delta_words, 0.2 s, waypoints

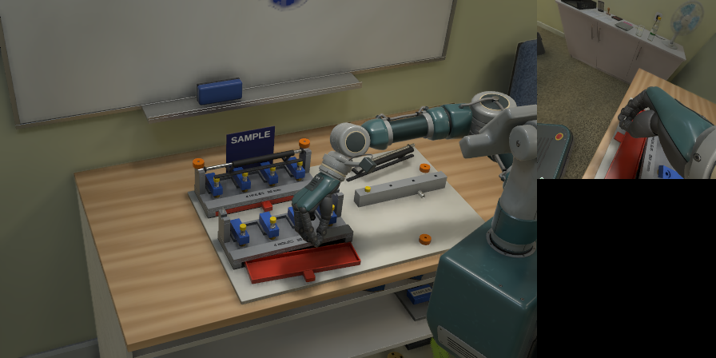R 146 1057 1202, 13 94 -31, -91 -1 -42, 0, tips 15 42 124, 23 51 125, 6 50 125, -10 41 60, -21 40 54. Camera 1197, 3 60 80, 100 -4 0

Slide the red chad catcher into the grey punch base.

R down 14 away 2 tipaway 5 cw 1 tipleft 2t500496500i500505501m500505500r500500502l500500502
